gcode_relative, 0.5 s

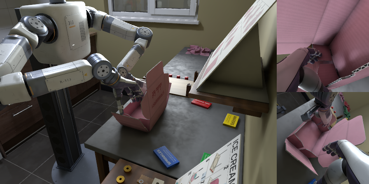R 464 -224 180, 31 -9 -95, 16 99 -4, 96, tips 15 -9 124, 22 102 125, 4 103 125, -12 103 122, -28 101 104. L 453 68 58, 1 57 -82, -100 -3 -3, 96, tips 14 10 124, 23 -111 121, 2 -107 125, -13 -104 121, -28 -103 103. Base. Camera 713 -860 602, -27 84 -47, 95 30 -2

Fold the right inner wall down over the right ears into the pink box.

T1 G91 G1 X-1.5 Y-65.9 Z-47.6 A-2.1 B-5.6 C0.1 S95.7
T2 M100 (thumb) 0.2 1.3 -0.2
